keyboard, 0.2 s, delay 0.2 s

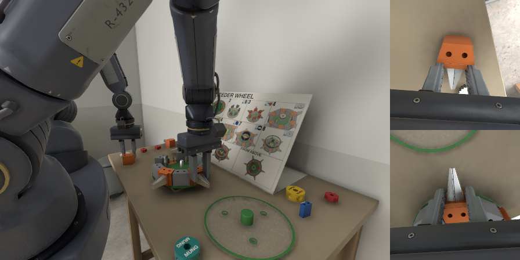R 11 238 455, 0 100 0, -84 0 -54, 29. L -272 272 693, 0 100 0, -99 0 -11, 29. Base. Camera 300, 0 24 97, 100 2 0

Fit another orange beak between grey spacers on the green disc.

R> z15 L> x29
